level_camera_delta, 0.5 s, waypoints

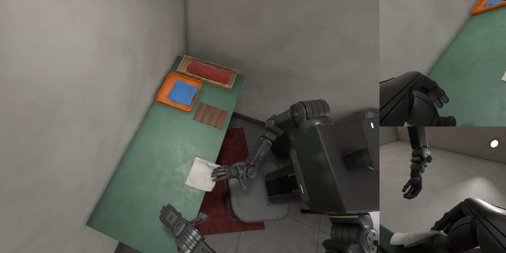R 115 957 130, -96 23 -17, -24 -97 0, 0, tips 13 32 105, 23 42 105, 3 44 106, -11 37 102, -23 40 92. L -69 836 -22, -1 100 0, 76 0 -65, 22, tips 13 -22 104, 18 -56 105, 3 -57 105, -10 -57 103, -23 -58 92. Base. Camera 1783, 0 92 39, 100 1 0

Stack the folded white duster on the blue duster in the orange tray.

R438382552479501453500t503525489i493488495m501491495r500498499l500500500 L500500500500500500499t500500500i500499500m500500500r500500500l499500501 B500500500
